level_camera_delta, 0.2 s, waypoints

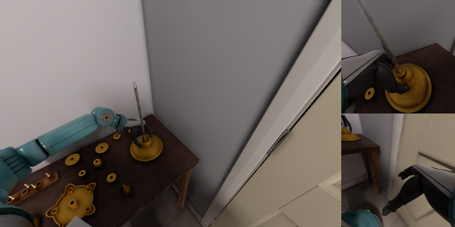R 239 588 -30, -47 86 21, 41 0 91, 96, tips 15 -12 123, 21 106 124, 4 106 125. L -121 541 417, 28 93 -23, -63 0 -77, 39, tips 15 -10 124, 15 -83 125, 6 -45 62. Base. Head 24 42. Camera 601, 0 67 74, 100 0 0

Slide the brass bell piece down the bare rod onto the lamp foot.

R500500500 L488493506500493500510t500508500i500491500m500501504 B500500500
